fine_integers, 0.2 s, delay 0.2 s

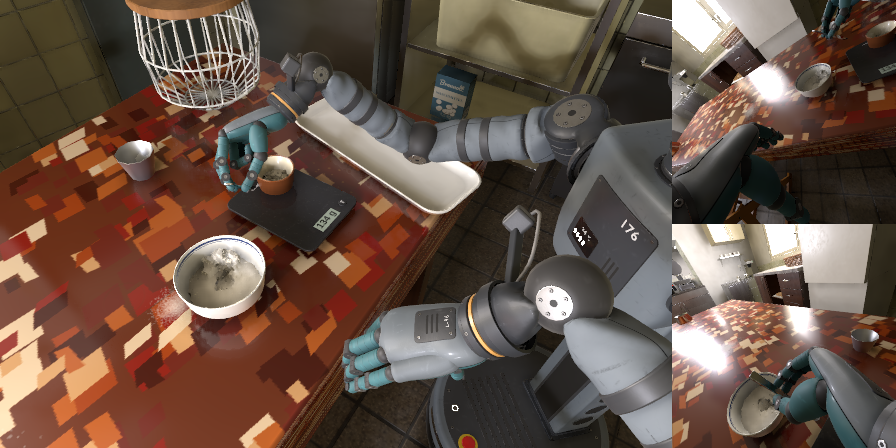R 604 -242 930, 23 73 -64, 95 -31 0, 7, tips 15 34 124, 24 56 126, 6 56 125, -10 43 56, -22 41 51. L 429 111 942, 0 0 -100, -94 34 0, 96, tips 15 12 123, 21 -106 124, 4 -106 125, -13 -107 122, -28 -104 102. Camera 551 318 1443, -13 -65 -75, -98 19 0
60449,-24222,92992,-19995,-14521,-9273,700,1507,3432,12394,2366,5641,12555,649,5623,12527,-998,4321,5581,-2171,4141,5130,42946,11084,94178,-18044,25674,-45,9600,1504,1197,12309,2111,-10564,12424,396,-10618,12530,-1256,-10692,12153,-2816,-10436,10223

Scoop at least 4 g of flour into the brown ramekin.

64316,-15635,92842,-20101,-14622,-9133,0,1555,4939,11893,2188,4864,12236,540,4767,12137,-1011,4351,5555,-2102,4054,5212,42951,11103,94181,-18045,25680,-55,9600,1503,1197,12309,2112,-10564,12424,396,-10617,12530,-1256,-10692,12153,-2816,-10435,10223
